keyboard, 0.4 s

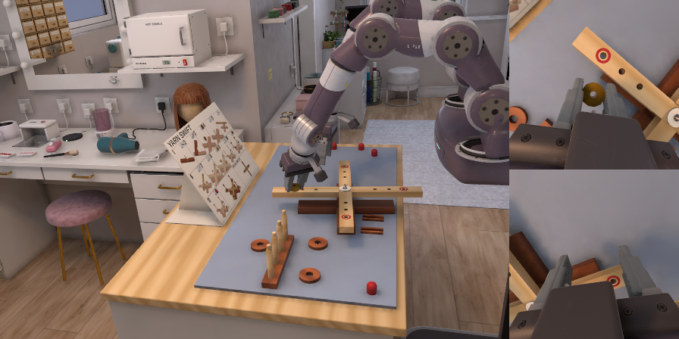R 175 584 1413, -11 99 4, 38 0 93, 66. L 64 581 1215, -17 88 44, 94 1 35, 30. Base. Camera 703, -3 40 92, 100 8 0

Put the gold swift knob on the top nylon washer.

R> a20 f14 w92 i2 e4 j3 L> d89 r6 w22 e9 x30
